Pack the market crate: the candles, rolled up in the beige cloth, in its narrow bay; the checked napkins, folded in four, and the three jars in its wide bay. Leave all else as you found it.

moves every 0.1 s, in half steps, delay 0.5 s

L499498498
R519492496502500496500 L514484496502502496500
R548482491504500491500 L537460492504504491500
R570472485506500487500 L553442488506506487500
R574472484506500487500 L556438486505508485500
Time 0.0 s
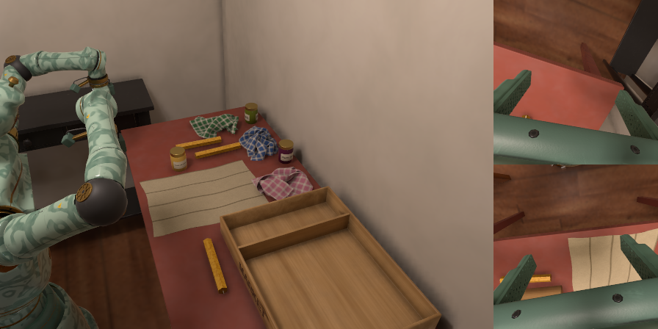C537 R410672461499600500454499589110e430631392 L370689573500600500453500588110e300645582

R575470486508500486500 L557438487505508485500
R576470488507500484500 L556438488505508485500
R575470486507500484500 L557438487507506484500
R575472486505502485500 L557436487507506484500
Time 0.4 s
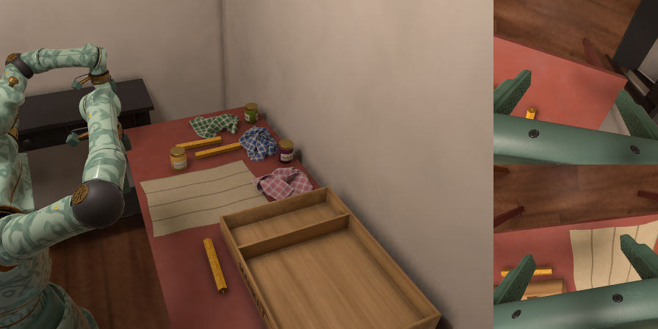C537 R418670459504600503454499589110e429630388 L377683572505600502456500590110e304641581

R575470486505502485500 L557438487507508484500
R578470487507500484500 L557438487507508484500
R576470488507500484500 L556438488505508485500
R575470486507500484500 L556436486505506485500
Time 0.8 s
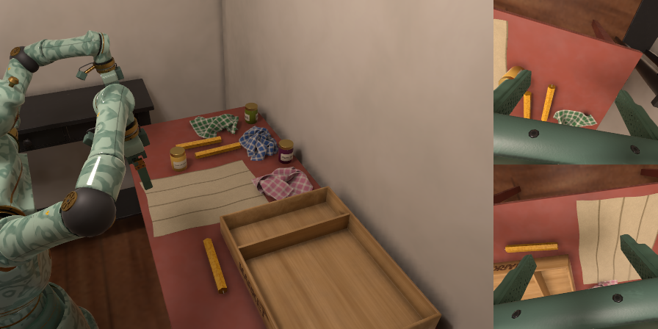C537 R432664457513599507454499589110e427629383 L387671570514599505460501592110e310636579

R574470487507500484500 L556438488507506484500
R575470486507500484500 L557438487507506484500
R556478488505500488500 L542452489505506488500
R526488494
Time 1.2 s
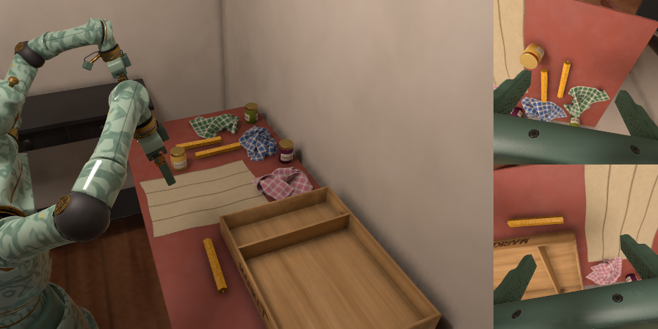C537 R450658454523596513454500589110e426628379 L401657567526596508466501594110e320629574

R504496500 L502494499
L497498502
hold
hold
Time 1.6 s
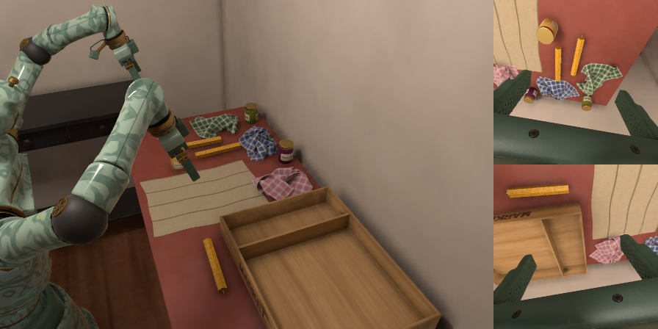C537 R464652451532593517454500589110e425628378 L412645564535593511470500595110e328624569

hold
L497498499
hold
hold
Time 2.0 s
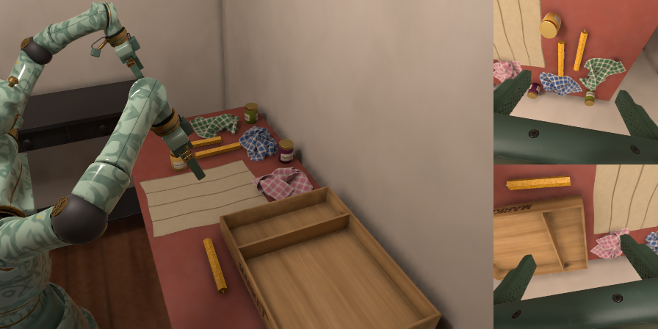C537 R465652451533593517454500589110e425628378 L412644564536593511470500595110e328624568

hold
B501500500
B503500499
B506501497
B509502495
B512502494
B515502493
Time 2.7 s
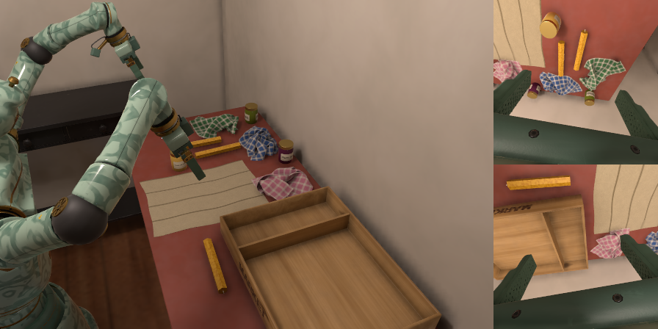C537 R465652451533593517454500589110e425628378 L412644564536593511470500595110e328624568

B517502491
B519502490
B521502490
B523503489
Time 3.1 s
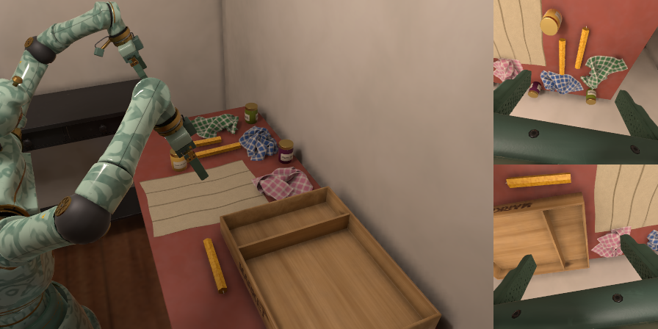C537 R468652451533593516455500589110e427628379 L417644565536593510471500596110e333624570

B523503489
B523503489
B522503489
B522503489
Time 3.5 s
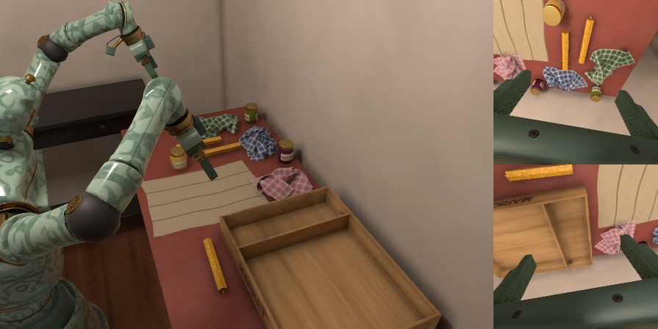C537 R474652451534593516457500590110e431628380 L425644566536593510474500596110e340624573

B521503489
B519502490
B517502492
B515502493
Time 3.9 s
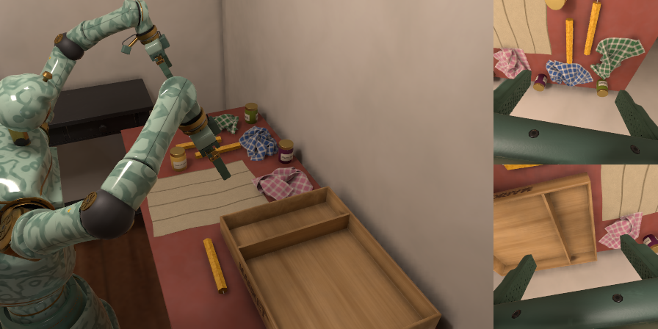C537 R483652451534593514460500592110e438628381 L438644568536593508477500597110e355624578

B512502494
B510501495
B506501497
B503500499
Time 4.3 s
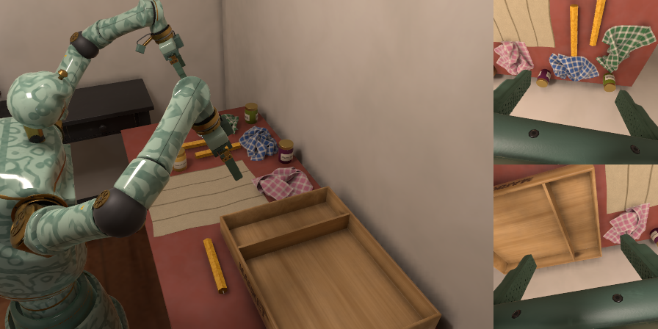C537 R490652451535593514463500593110e443628382 L449644569536593507480500598110e365624581

hold
hold
hold
hold
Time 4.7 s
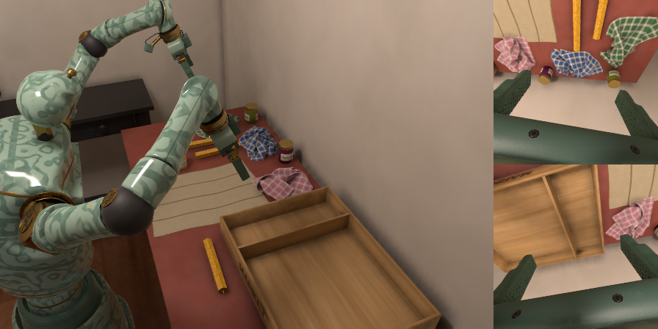C537 R493652451535593513464500593110e445628383 L454644569537593507481500598110e370624583

R493514492502514503460 L504516500499498503460
R488530484503528505460 L509534499499496505460
R486538480504534507460 L512544500498496508460
R485538483505534509480 L512542500498496508479
R485538483505534509500 L512542500498496508500
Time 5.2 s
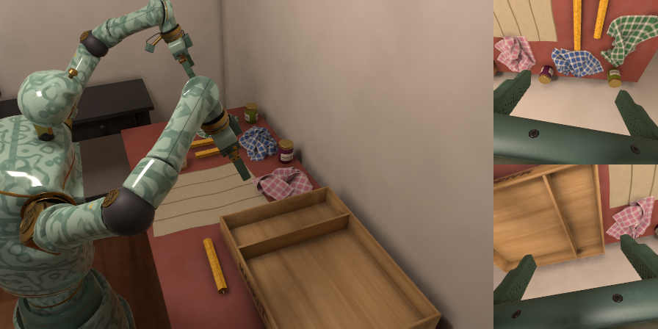C537 R494652451535593513464500593110e446628383 L454644569537593507481500598110e371624583

R484538481505534509500 L512542500498496508500
R484538481502534508500 L513542502497496506500
R484536481502534508500 L512542500497496506500
R485536483505534509500 L512542500497496506500
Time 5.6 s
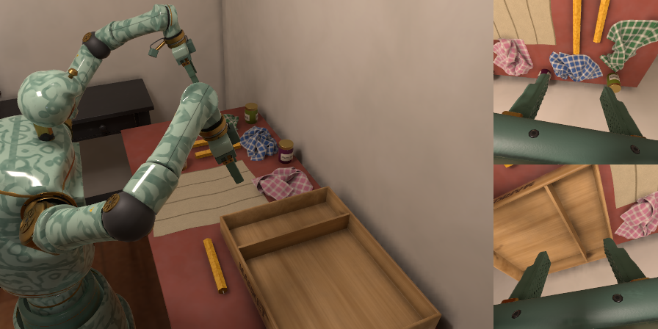C537 R492658448533594509482497598051e446631380 L456651569532594507479500598050e374626583

R485536483505534509500 L512542500498496508500
R484538481505534509500 L512542500498496508500
R484538481502534508500 L512542500498496508500
R485538483502534508500 L512542500497496506500
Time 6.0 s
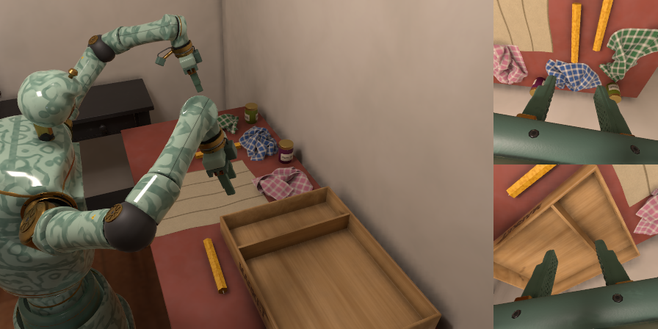C537 R489666444529596503507494600050e447635378 L459660570527596506476501597050e378629583

R484536484505534509500 L512542500499496505500
R484536484505534509500 L512542500500496507500
R484536481504534507500 L512540500498496508500
R485538483504534507500 L512540500498496508500
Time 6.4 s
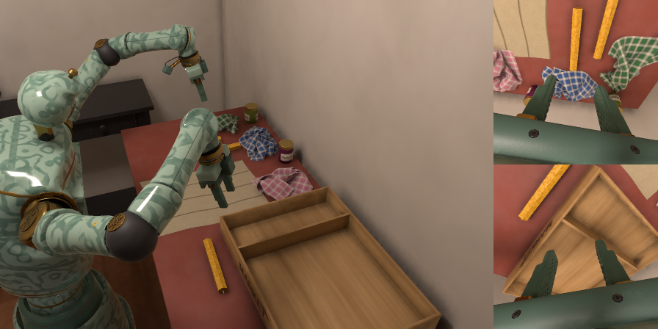C537 R486674441524597500532492594050e447639375 L461669570521598505473501596050e382633583

R485538483505534509500 L512542500497496506500
R484536484505534509500 L512542500497496506500
R484536484504534507500 L512542500498496508500
R484536484502534508500 L512542500498496508500
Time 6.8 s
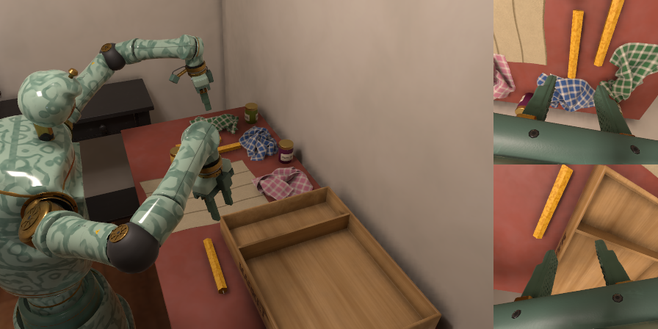C537 R483682438517598498555492583050e448643372 L464678570515599504470501595050e386636582

R485538483503534510500 L512542500499496505500
R484538484505534509500 L512542500499496505500
R484536484504534507500 L512540500498496508500
R484536484504534507500 L512540500498496508500
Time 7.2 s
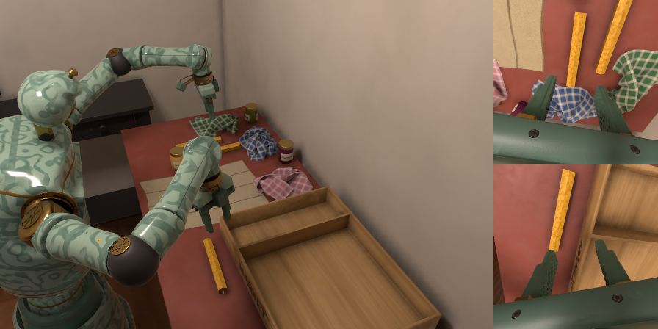C537 R480690434511599497574493567050e447649369 L467687570510600502467501595050e391641580

R486534485504532507500 L512538500499496505500
R490522492503520505500 L507524500499498503500
hold
hold
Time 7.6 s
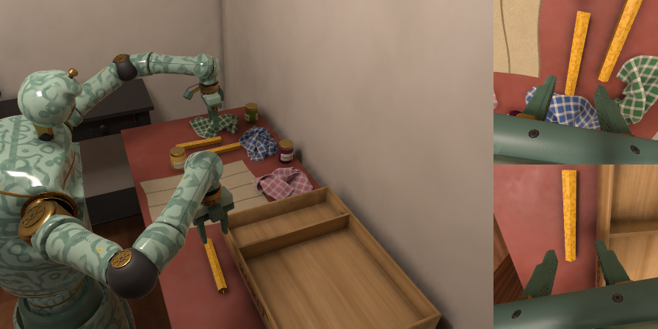C537 R477698431505600498589497546050e446654365 L469696570504600501465500594050e396645578

hold
hold
R500524504 L497528499500498500500
R503550512 L495556499500496500500e501520509
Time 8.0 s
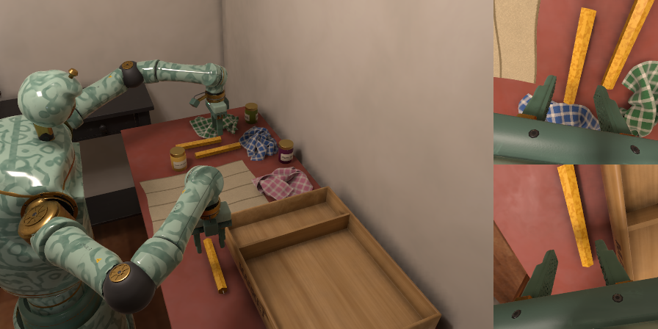C537 R475704429500600500596500529050e445657363 L472703570500600500463500593050e399649576

R505566516500498500500 L493572500500494500500e498526513
R505564513 L494568501500494500500e497526511
R501554506 L493558500
R499544503 L497546499
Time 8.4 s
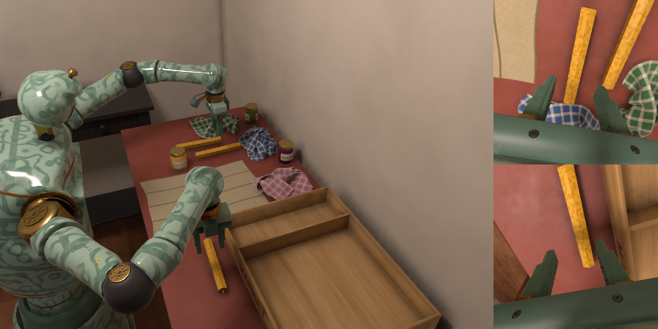C537 R475705429500600500596500529050e446658363 L471704570500600500462500593050e399649576

R498542501 L497542499
R498538501 L500538500
R499524498 L500526500
R499508498
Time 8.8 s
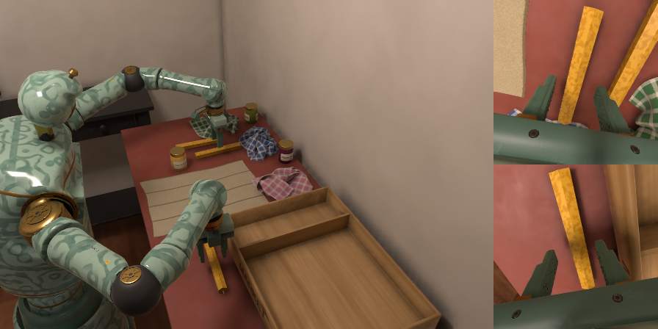C537 R476719432500600500595500530050e448663365 L470719570500600500459500591050e399655578

hold
hold
hold
hold
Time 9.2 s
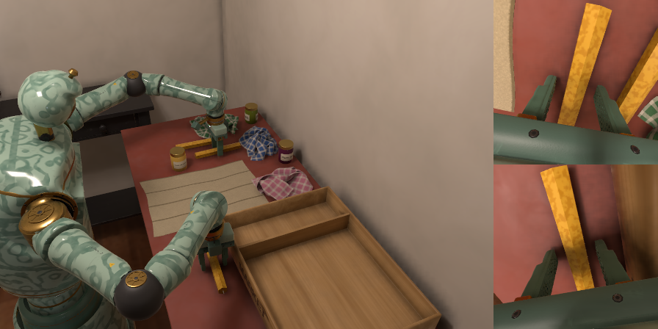C537 R476726432500600500595500530050e448666365 L470726570500600500459500591050e400659578

R498498501500500500496 L497498499500498500496
hold
R500500500500500500496 L498498501500500500496
R499500498 L500498500
R499500498500500500496 L499498498500500500496
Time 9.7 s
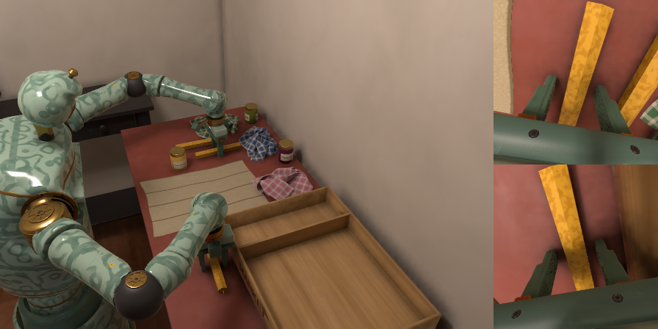C537 R476726432500600500595500530050e448666365 L470727570500600500459500591050e400659578

L499500498
R498498501500500500496 L498500501499500498496
R498498501
R498498501500500500496 L500498500500500500496
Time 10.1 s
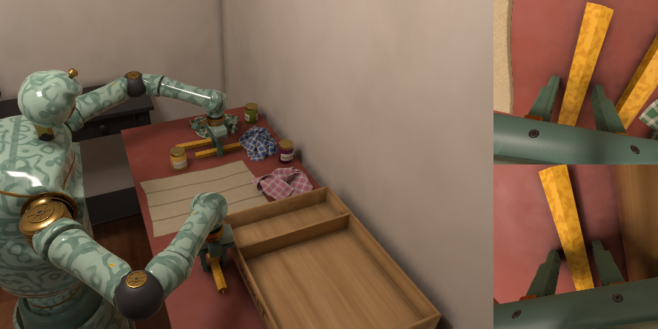C537 R476727432500600500595500530042e448666365 L470726570500600500459500591042e400659579

L499498498
R499500498500500500496 L499498498500500500496
hold
R499498498500500500496 L498498501500500500496
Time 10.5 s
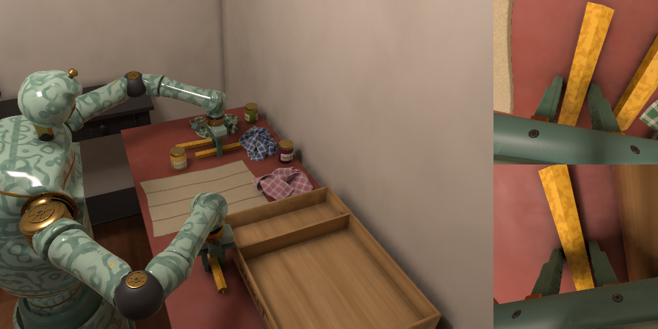C537 R476727432500600500595500530034e448666365 L470727570500600500459500591034e399659579

hold
hold
hold
hold
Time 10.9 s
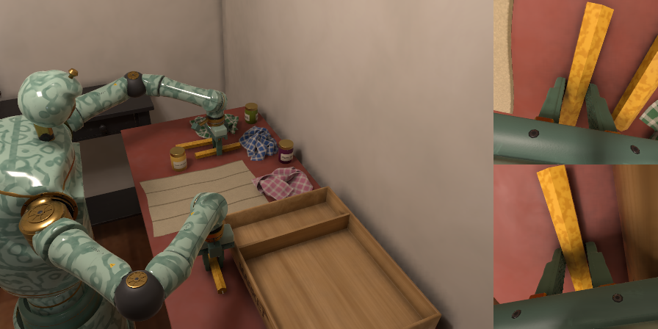C537 R476726432500600500595500530028e448666365 L470727570500600500459500591028e400659579

L499498498
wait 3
R495478503 L500476500
R492458507 L500454500
R493446509 L497440499
R493450511 L497444499500502500500
R486468531 L495452499500514500500
R475484552500498500500 L490460499500526500500
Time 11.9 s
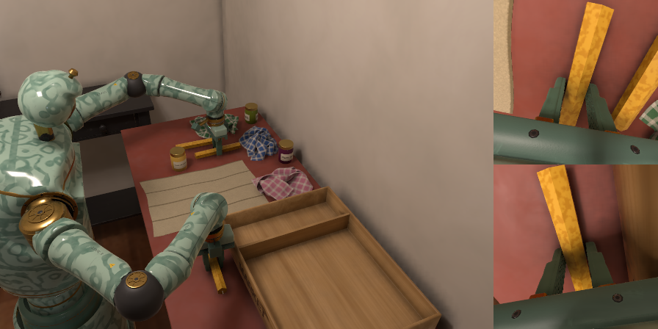C537 R476725432500600500595500530027e448666365 L470725570500600500459500591028e399659579

R472492563 L487464498500530500500
R471494566500496500500 L487464498500532500500
R470496564 L488464495500532500500
R470494564502498499500 L487466498501532502500
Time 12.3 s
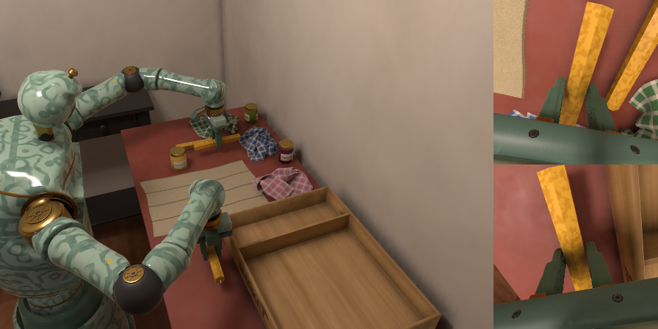C537 R474716435500600500595500530027e449662367 L470714570500600500462500593028e398653579

R471492566502498499500 L487464498500532500500
R473492565502496499500 L486464496500532500500
R472494563 L486466496500532500500e492484502
R472496563 L489468497500532500500e491482501
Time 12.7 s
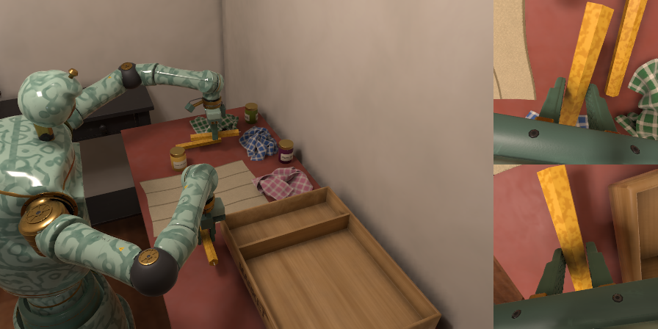C537 R469715447500600499595501532027e454661375 L468708570500600500481500598028e396651580

R473500560500498500500 L489476497500532500500e492488502
R474504559e511496558 L490488499500532500500e496502505
R476506558 L492494498500532500500
R476506558 L490494499500532500500
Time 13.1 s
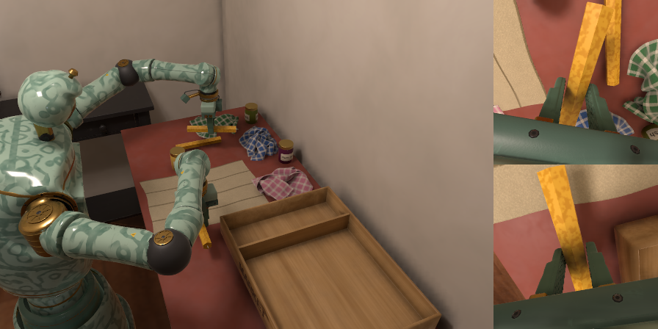C537 R463714462500600499594500533027e460660390 L465700569500600500507500600028e394648581

R476506558503498501500 L490496499502532499500
R476506558 L490494499502532499500
R476506558 L490494499501532502500
R476506558 L491494496500530500500
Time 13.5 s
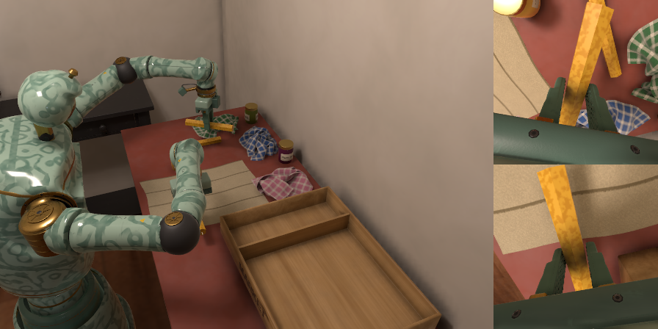C537 R458714473500600499594500534027e463660400 L464697569500600499528500596028e393647582

R476506558 L492494498500530500500
R476506558 L490494499500532500500
R476506558 L489494497500532500500
R477508553502498499500 L490496499500530500500
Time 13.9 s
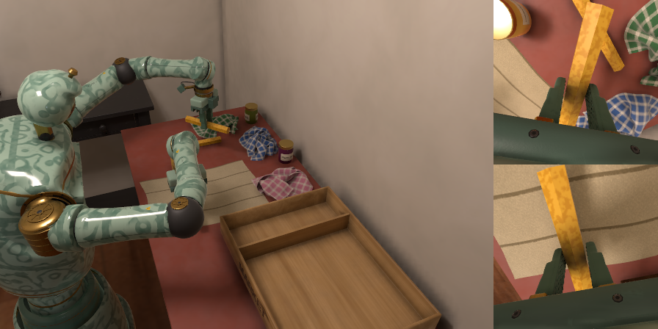C537 R453716487500600500594501535027e464661415 L462696568500600500552500586028e391649583

R484512532 L495496499500518500500
R493518511
R498522501
R499522498
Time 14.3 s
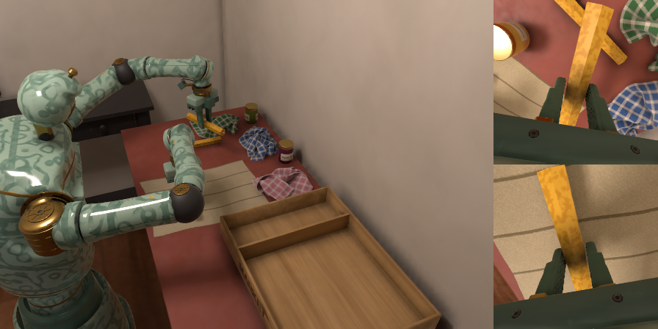C537 R448718499499600500594501535027e462662428 L460695568500600500570500572028e390650585

R497520499
R499518498 L497498499500502500500
R499512498
hold
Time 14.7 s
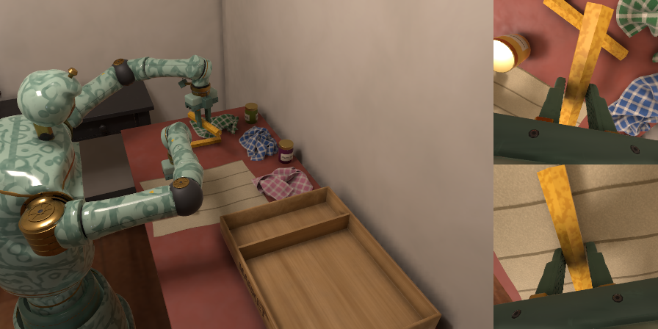C537 R447722504500600500593500536027e461664433 L460695568500600500575500566028e390650585

hold
hold
R500498500500500500512
hold
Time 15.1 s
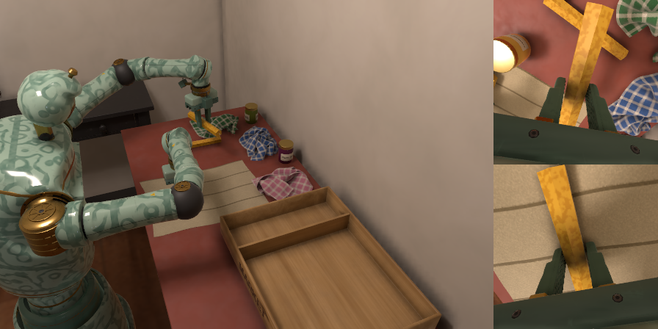C537 R446725503500600500593500536027e461666433 L459695568500600500576500565028e390650585

hold
hold
hold
hold
R497478499
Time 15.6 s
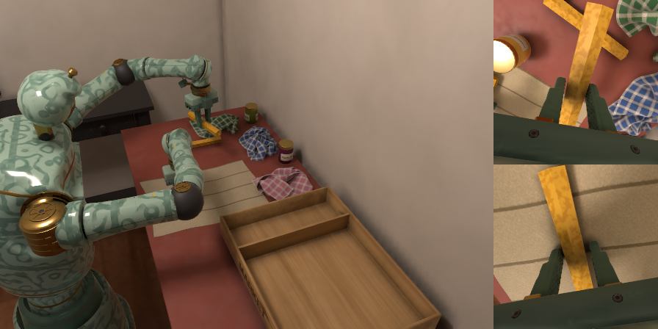C537 R447726504500600500593500536039e461667433 L459695568500600500576500565028e390650585

R497456499
R500444500
R500448493
R507460464 L500498500
R511470428e513488432
R512476410
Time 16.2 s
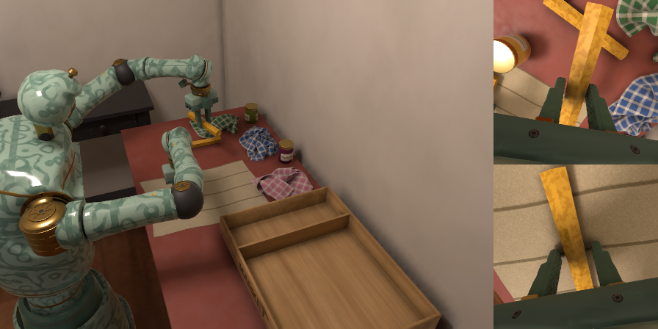C537 R446723504500600500593500536039e461666433 L459695568500600500576500565028e390650585

R513478407
R514478409
R514478409
R514476406
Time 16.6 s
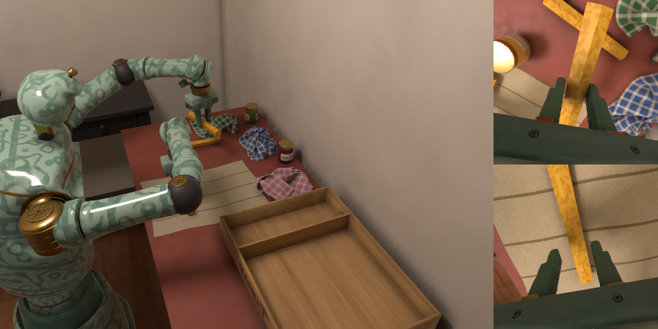C537 R448713496500600500593500536039e462659425 L459695568500600500576500565028e390651585

R514476406
R513478407
R512480414
R507486445
